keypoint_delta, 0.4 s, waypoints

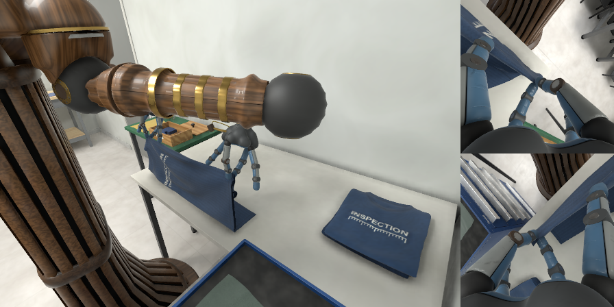R -33 446 689, -32 89 -32, 63 45 63, 0, tips 0 -9 180, 128 0 171, 1 10 180, -116 0 177. L -475 446 1129, -32 89 -32, -63 -45 -63, 0, tips 0 7 180, 115 0 177, 0 -11 179, -116 0 177. Base. Camera 694, -4 47 88, 100 8 0

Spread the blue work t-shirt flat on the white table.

R519513520502504503509506509t500527482i501500499m500463473r500500500 L519514520506504505507503506t500474483m499535474r500500500
